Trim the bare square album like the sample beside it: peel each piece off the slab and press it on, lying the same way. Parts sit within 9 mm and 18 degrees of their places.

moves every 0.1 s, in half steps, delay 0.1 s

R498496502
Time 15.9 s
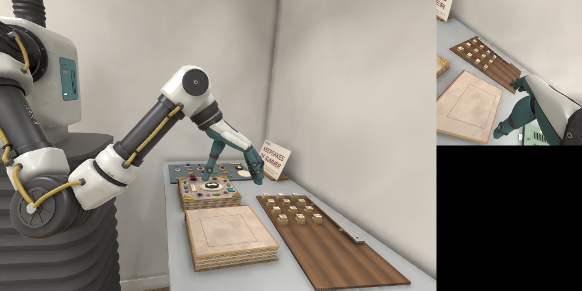C514 R510551377500600500599500513096t515488623i521606624m504606625r487607622l472604602e435552340

hold
R498496504502500500500
R496498506504502500500
R496498510506502498500
R497498514510502498500
R497496516512502500500
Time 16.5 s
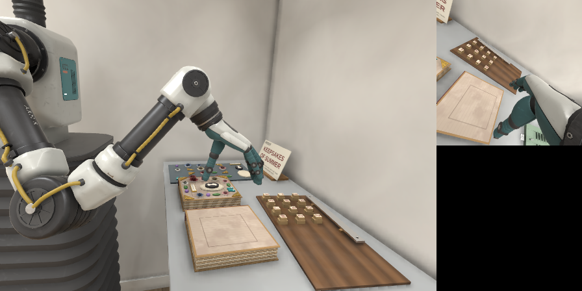C514 R510551378500600503599500512096t515488623i521606624m504606625r487607622l472604602e434553340

R495498518516504499500
R495496522520506499500
R493496526522506499500
R493494528526506501500
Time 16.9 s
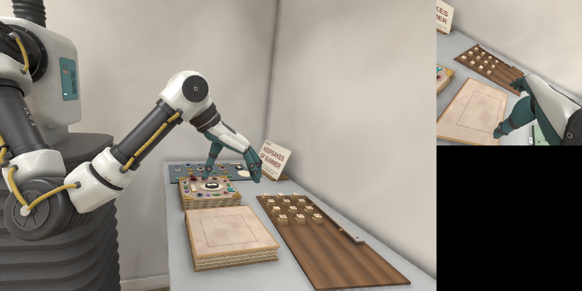C514 R509551382501599515600498509096t515488623i521606624m504606625r487607622l472604602e433554339

R491494530530508501500
R489490532534510503500
R487488535536510505500
R485486537538510506500
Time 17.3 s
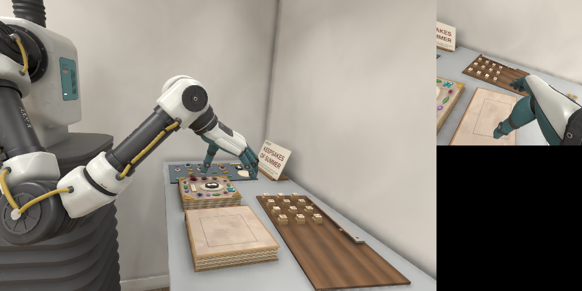C514 R508550389501593536600498502096t515488623i521606624m504606625r487607622l472604602e430555337

R486482539544512508500
R484478539548512510500
R481474535551514512500
R481472533553514516500
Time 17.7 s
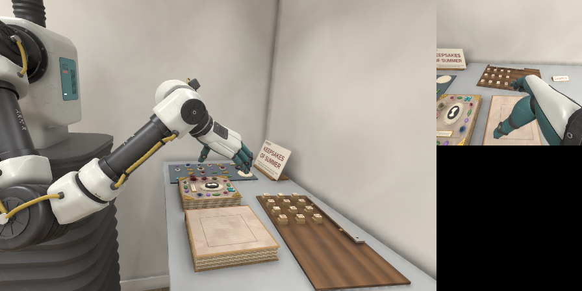C514 R505546397500580560600503495096t515488623i521606624m504606625r487607622l472604602e427556336

R481466531557514520500
R481462529561516526500
R481456523563516528500
R483452517565516531500
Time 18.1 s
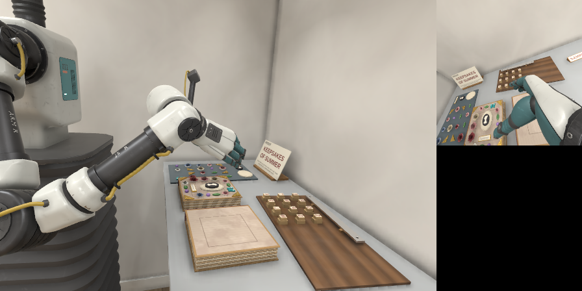C514 R501538404499546589597523489096t515488623i521606624m504606625r487607622l472604602e421557333

R484450509567516535500
R488448500570516541500
R492446492574516545500
R497446482576516549500
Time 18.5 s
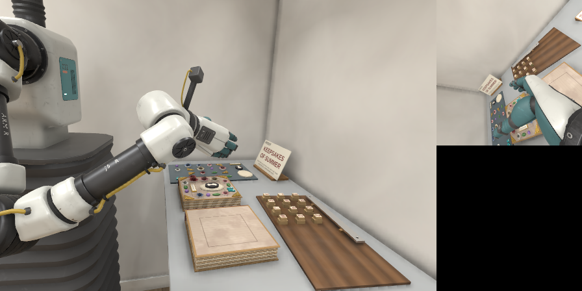C514 R499528406503506600588548494096t515488623i521606624m504606625r487607622l472604602e417558330

R501450472578516553500
R505454464578514555500
R510458456582514559500
R516462445584514561500
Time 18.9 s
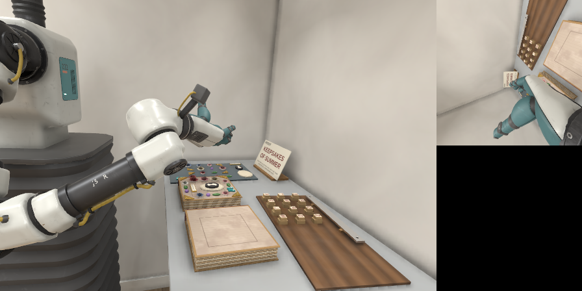C514 R500516400521458588566573519096t515488623i521606624m504606625r487607622l472604602e410558326

R520470437587512563500
R521476431589510563500
R521482427591510564500
R523488425593510564500
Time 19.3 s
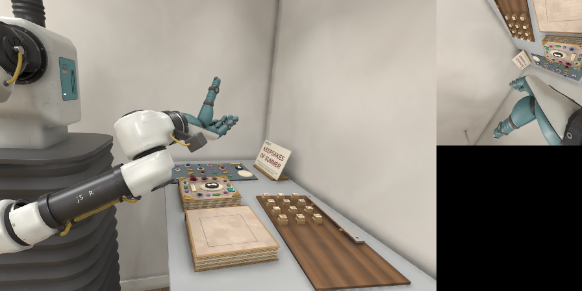C514 R506508383557430544533568565096t515488623i521606624m504606625r487607622l472604602e403557322

R521494423595508562500
R519500425596506560500
R515502429598506558500
R511504433602506558500
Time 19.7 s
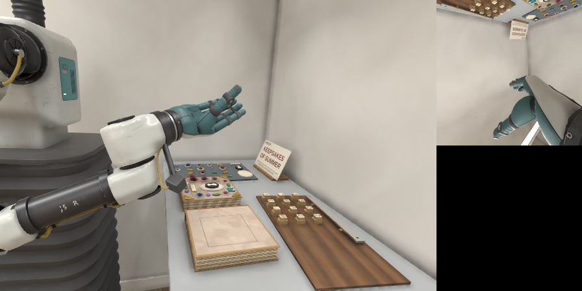C514 R511509365586449498515522596096t515488623i521606624m504606625r487607622l472604602e398555317

R508506442604508556500
R504508450606508554500
R502508460604508550500
R499512470602508548500
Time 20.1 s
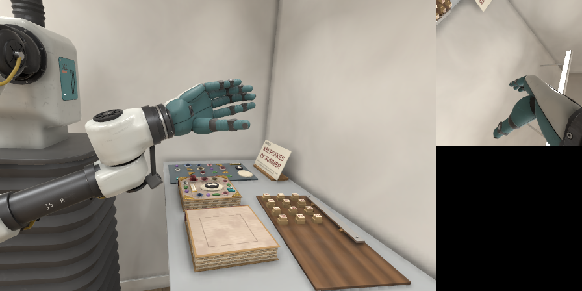C514 R513512352596491475521466592096t515488623i521606624m504606625r487607622l472604602e395553314

R497516480598510548500
R496522490592512546500
R496526500584512547500
R494534510580512547500
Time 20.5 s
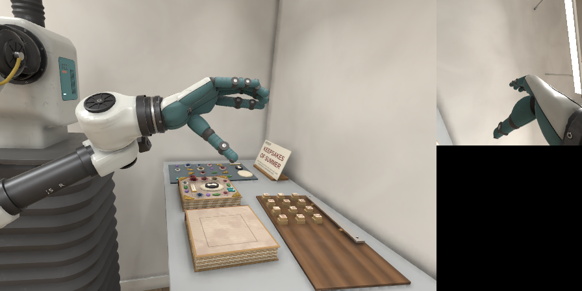C514 R512519347587546483548425545096t515488623i521606624m504606625r487607622l472604602e396553315

R493540520574510549500
R489546530568508549500
R486544541560504550500
R480542551554500550500
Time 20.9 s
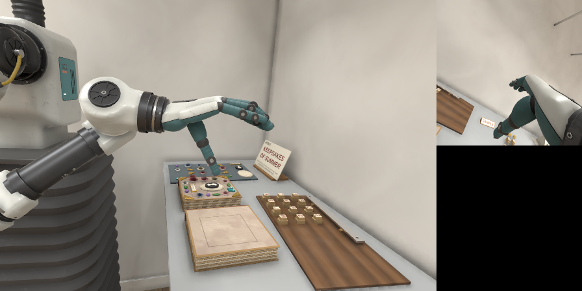C514 R510528351569572506572431507096t515488623i521606624m504606625r487607622l472604602e400556319

R476540557544496550500
R474534561538494549500
R475528565530492545500
R476522561522490541500
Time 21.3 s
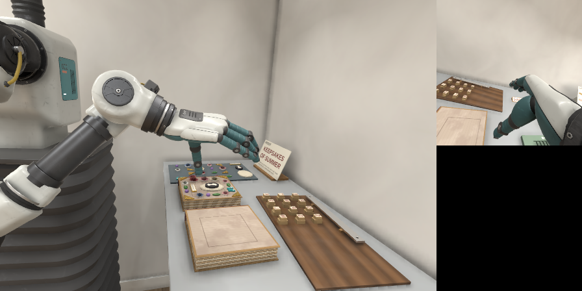C514 R503538364537585537593465489096t515488623i521606624m504606625r487607622l472604602e408560330

R480516557513486535500
R490512546503486528500
R503510532495488518500
R515506519488492512500
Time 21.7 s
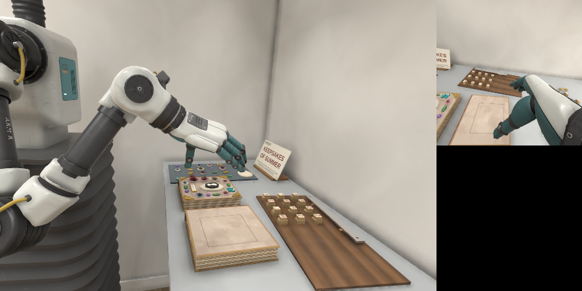C514 R499542374515588545599486494096t515488623i521606624m504606625r487607622l472604602e415563339

R522506511482494507500
R526506507478496503500
R526506503476496501500
R524504501476496499500
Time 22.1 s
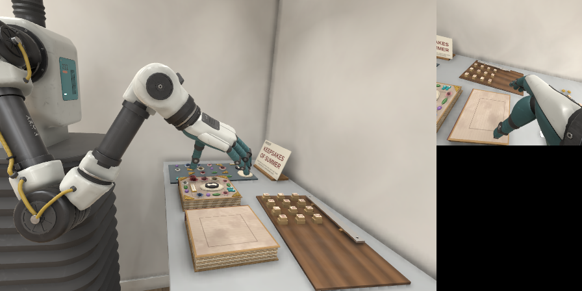C514 R503544376508593537600492500096t515488623i521606624m504606625r487607622l472604602e424563355

R520504499476496501500
R516504501478496501500
R512502504480496503500
R510502506482496503500
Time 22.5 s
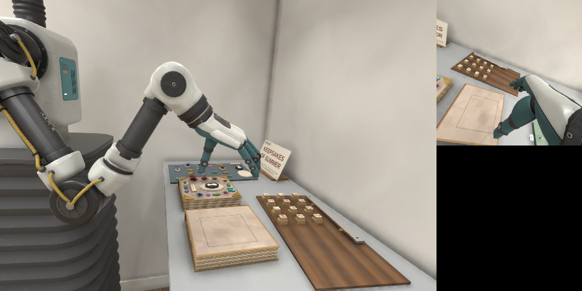C514 R508546375506597522600493504096t515488623i521606624m504606625r487607622l472604602e430561367

R506500508482494503500
R504498508484494503500
R502498508486496503500
R502496506488496502500
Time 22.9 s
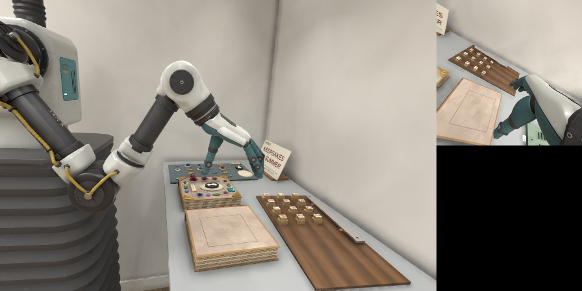C514 R510546376503599510600496509096t515488623i521606624m504606625r487607622l472604602e433559376

R500496508490496502500
R498496506490496502500
R498496506492498502500
R498496504494498502500
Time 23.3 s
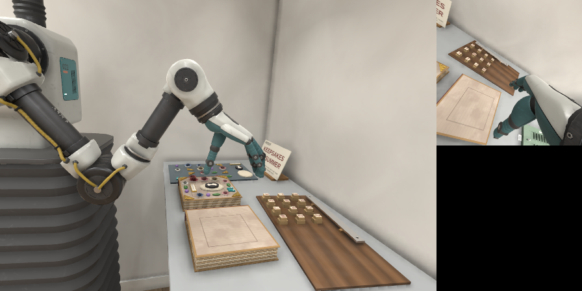C514 R510546376501600502599499512096t515488623i521606624m504606625r487607622l472604602e435557381

hold
hold
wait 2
R496496504
R496494506
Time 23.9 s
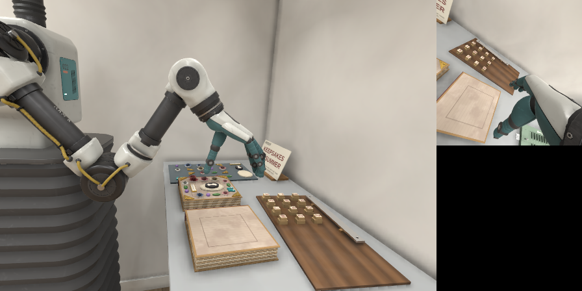C514 R510546377500600500599500513096t515488623i521606624m504606625r487607622l472604602e435556382

R496494504
hold
hold
hold
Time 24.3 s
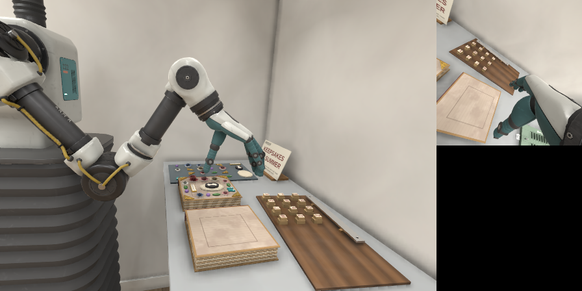C514 R510546377500600500599500513096t515488623i521606624m504606625r487607622l472604602e435556383

R496490502
R496476502e502480498
R498460504e500464498
R498448502e500452496
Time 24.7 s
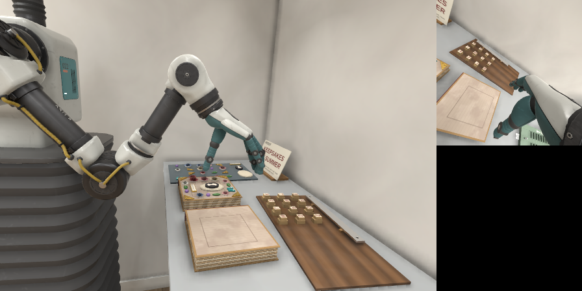C514 R510542377500600500599500513096t515488623i521606624m504606625r487607622l472604602e436552383

R498456502e496456496
R498470502e494468494
hold
hold
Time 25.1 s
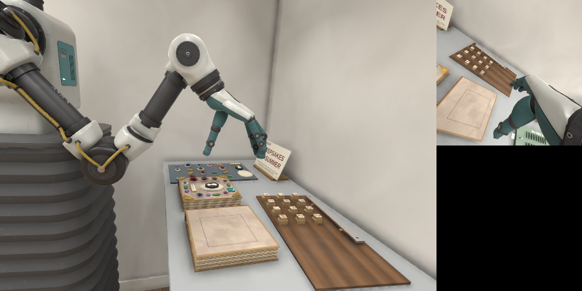C514 R510535377500600500599500513096t515488623i521606624m504606625r487607622l472604602e436546383

hold
hold
hold
hold
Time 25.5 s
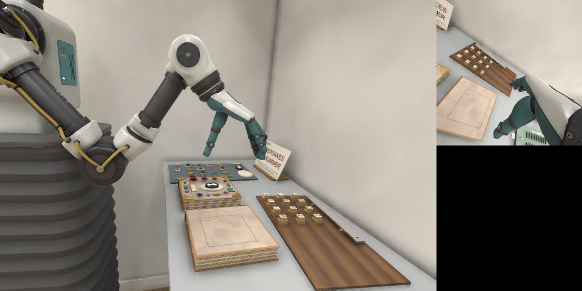C514 R510536377500600500599500513096t515488623i521606624m504606625r487607622l472604602e435546383

B500500503
B501501511
B503502523
B504503534
B505504544
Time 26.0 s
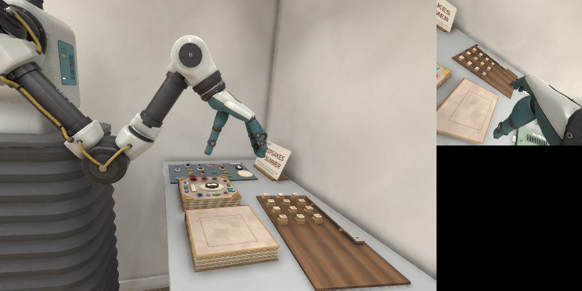C514 R512536383500600500599500517096t515488623i521606624m504606625r487607622l472604602e438546387

B506504553
B507505561
B507506568
B508507575
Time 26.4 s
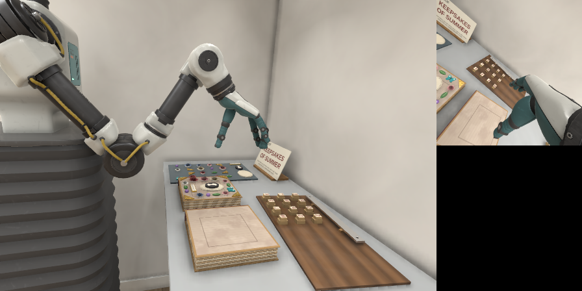C514 R517536403500600500595500530096t515488623i521606624m504606625r487607622l472604602e442546396

B508507579
R496496502 B509507582
B509507584
B509507584
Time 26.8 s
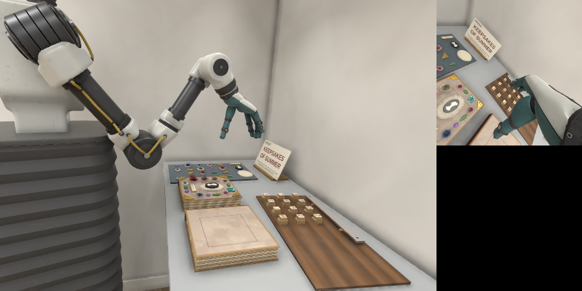C514 R518536437500600500586500550096t515488623i521606624m504606625r487607622l472604602e447546413

B508507582
B508507579
B508507576
B508506569
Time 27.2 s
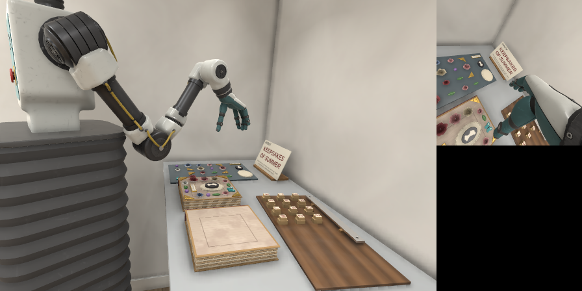C514 R511536472500600500572500569096t515488623i521606624m504606625r487607622l472604602e448546432

B507505562
B506504554
B505504545
B504503536
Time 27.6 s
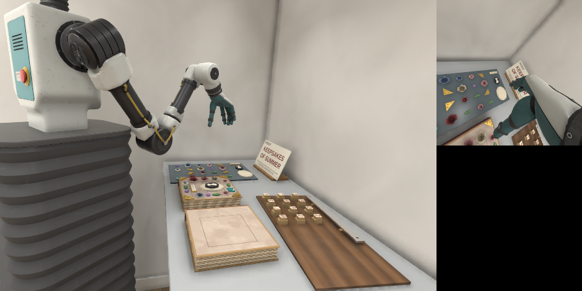C514 R501536498500600500558500581096t515488623i521606624m504606625r487607622l472604602e446546447

B503502524
B501501513
hold
hold
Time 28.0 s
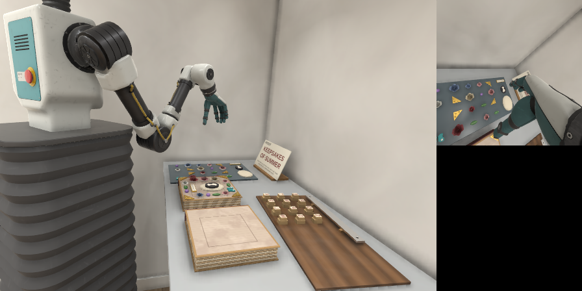C514 R495536508500600500552500586096t515488623i521606624m504606625r487607622l472604602e444546453

hold
hold
hold
hold
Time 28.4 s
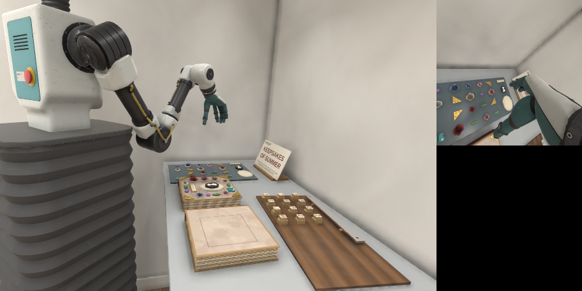C514 R495536508500600500552500586096t515488623i521606624m504606625r487607622l472604602e444546453

hold
hold
hold
Ri499500500m500493500r500499500
Ri497500500m500467494r500480501l501492504
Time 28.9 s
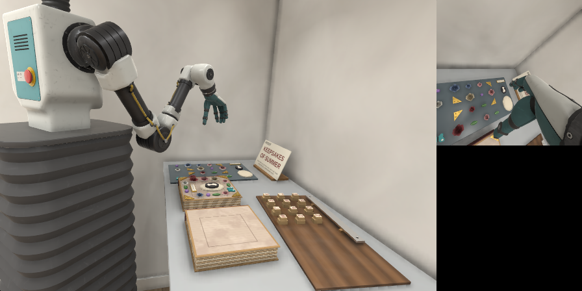C514 R495536508500600500552500586096t515488623i521606624m504606625r487607622l472604602e444546453

Ri495500500m501444473r501448487l503463506
Ri495500500m502448456r502437457l507439486
Rm502471460r502457447l507445457
Rm501491477r502485460l505472453
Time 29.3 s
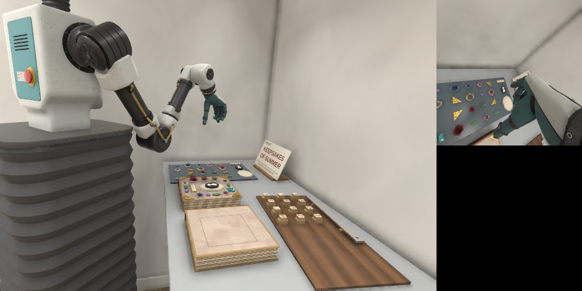C514 R495536508500600500552500586073t515488623i516605624m505547592r489546596l475553601e444546453

Rm501497492r501498486l501496471
Rm500500494r500500498l500500493
Rm500500496r500500498l500500498
R498500502t500506502i500488502r500500496l500500498
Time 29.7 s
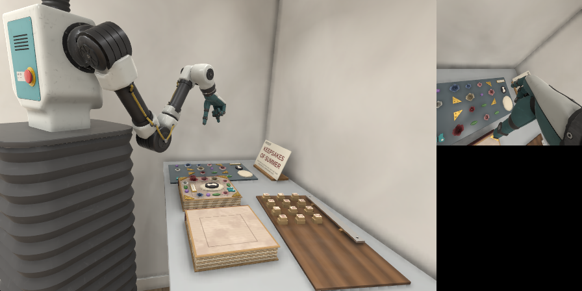C514 R495536508500600500552500586072t515488623i515605624m506543576r490540570l479538562e444546453

R499510514500496500500t500512501i500483498
R501528532500492500500t500511501i500484497r500500498
R506552558500488500500t500511499i500487487
R507576580500482500500t500509495i501488485
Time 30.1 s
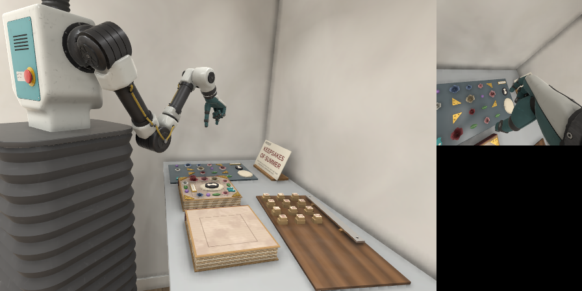C514 R495540513500600500549500587051t515499625i515587622m506543574r490540566l479539560e444546453

R504592590500478500500t500511489i501490488
R500598592502476498500t500512484i501490494
R493600586502476498500t500510486i500498498
R487604581502476500500t501511492i501496500
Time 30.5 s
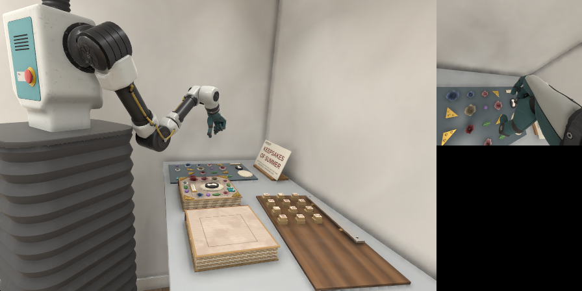C514 R496562533500600499533501595028t516515609i517573608m506543574r490540566l479539560e443545455

R481602571502476500500t500501500i501497499
R476598559502476498500t501507499i502489497m500500497r500501498l500501498
R480584541502482498500t501503499i500499500m500501500r500501500l500501500
R485568525502488498500m500500501r500500501
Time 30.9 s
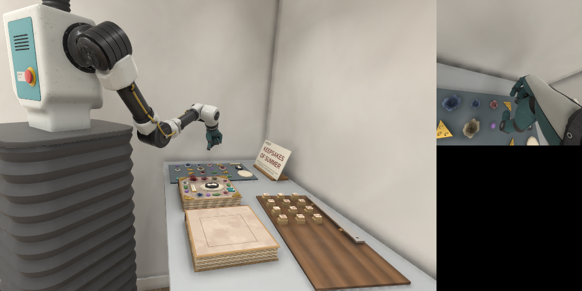C514 R493580544500600499519501598019t516521608i518566606m506543573r490541565l479539559e443543458

R490552510t500504498i500499500m500500501r500499500l501500500
R494538502t500501500i500502500m500500501r500499500l500499500
R496528498502500500500
R498518500t500498501i499503501
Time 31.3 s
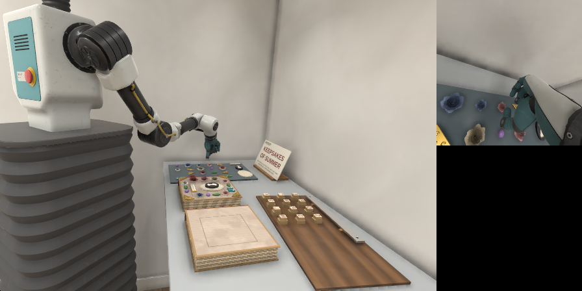C514 R492591546500600500515500599016t517525606i518568607m506544574r490540566l479539559e443542458

R498508500
Rt500499500
hold
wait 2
R502500498
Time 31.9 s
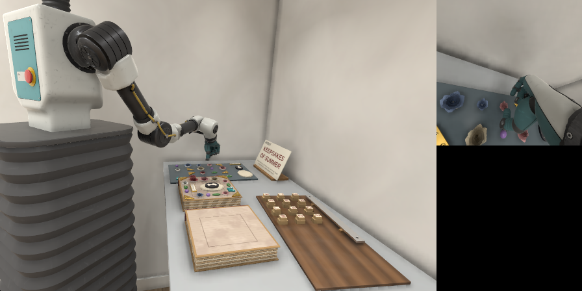C514 R492593546500600500515500599019t517523606i517571608m506544575r490540566l478539559e444542458

R504504498
R506506498500502500500
R506506500
R506506498
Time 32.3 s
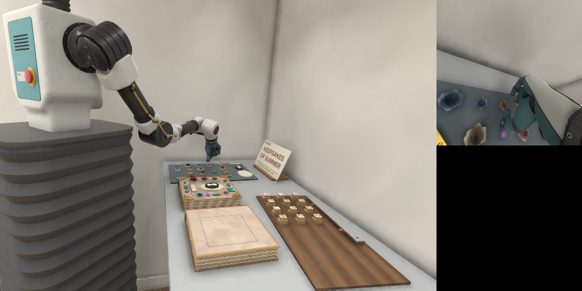C514 R493594546500600500516500599019t517523606i517571608m506544575r490540566l478539559e444542458

R502506498
R498508500
R496510500
R496508500
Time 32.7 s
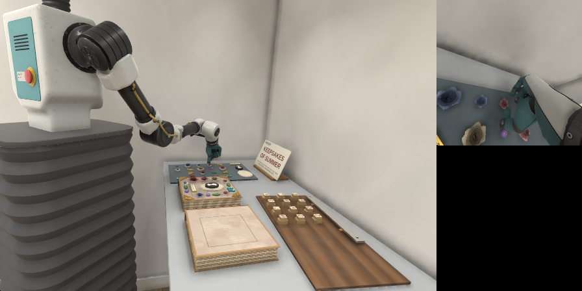C514 R494597546500600500516500599019t517523606i517571608m506544575r490540566l478539559e445542458

R498508498
R498508498
R498510498
R498510500
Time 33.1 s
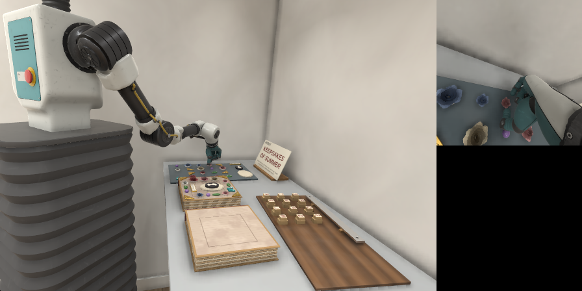C514 R494599546500600500516500599019t517523606i517571608m506544575r490540566l478539559e446542458

R498506500
R498504500
R496504500
hold
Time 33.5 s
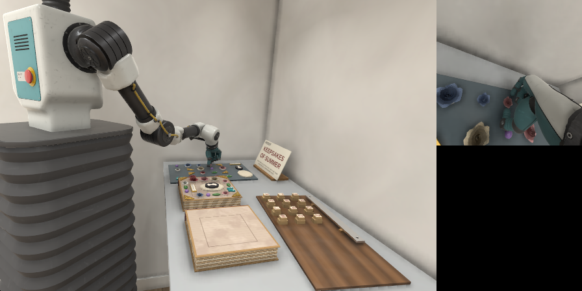C514 R494601546500600500516500599019t517523606i517571608m506544575r490540566l478539559e446541458

R498502498
R498502498
R498504498
R498504498
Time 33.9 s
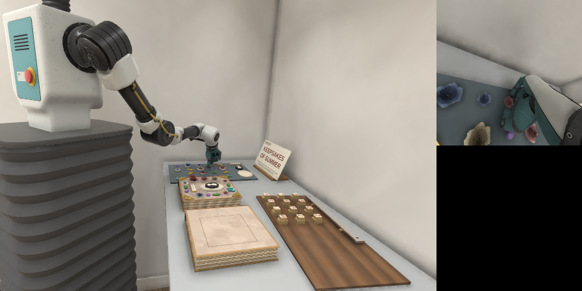C514 R494602546500600500516500599019t517523606i517570607m506544575r490540566l478539559e446541458

R498496498
hold
hold
hold
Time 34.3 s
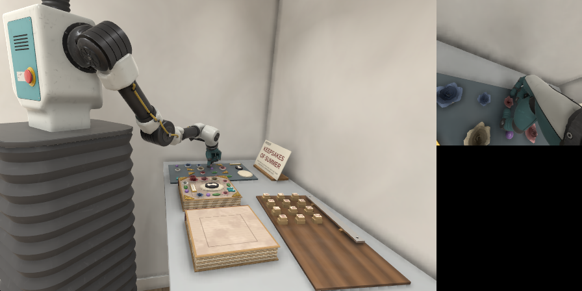C514 R494602546500600500516500599019t517523606i517570608m506544575r490540566l478539559e446541458

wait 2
Rt500505500i500495500
hold
Ri501495500
Ri501495500
Rt501501500i501495500
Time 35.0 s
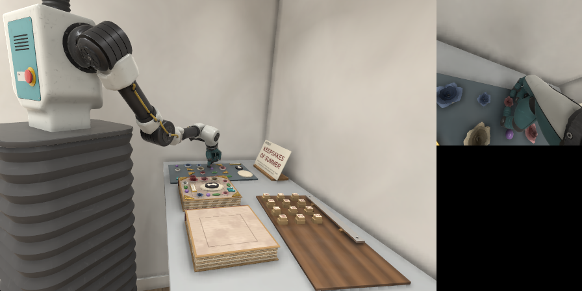C514 R494602546500600500516500599012t517528606i518566608m506544575r490540566l478539559e446541458

Rt500502500i500495500
Rt500503500i499500500
Rt500500499i500499500
Rt501502499i501497499m500500498r500501499l501501499
Rt501504498i501494497m500500497r500500497l501501497
Rt500505498i501494497m500500497
